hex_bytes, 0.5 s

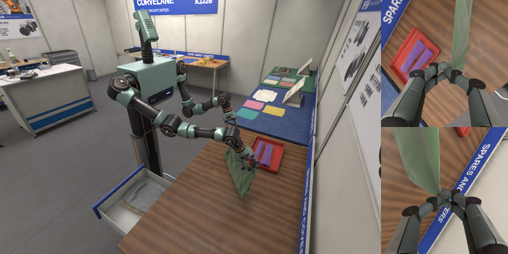R 314 664 621, 55 83 -8, 83 -54 12, 0, tips 0 -10 145, 12 2 145, -12 2 146. L 284 664 956, 31 91 -26, -95 29 -13, 0, tips 0 9 145, 12 -2 146, -12 -2 146. Base. Camera 1716, -1 55 84, 100 2 0

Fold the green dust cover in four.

80C7FE7EA7FF8017FFFFF8008008008008008008008008007F580C7EC8007FF800FFF80080080080080080080080080080D800800
